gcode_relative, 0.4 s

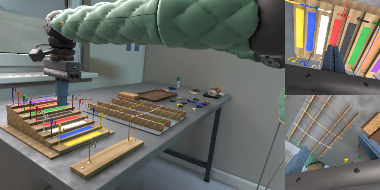R 646 -478 276, 0 0 -100, 0 -100 0, 110. L 915 -258 99, 0 0 -100, 59 -81 0, 1. Camera 894 342 254, -35 -91 -20, -94 34 8

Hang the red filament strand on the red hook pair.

T1 G91 G1 X-0.4 Y-0.2 Z0.1
T2 G91 G1 X0.5 Y-0.2 Z-10.1 A0.0 B0.0 C0.0 S0.1
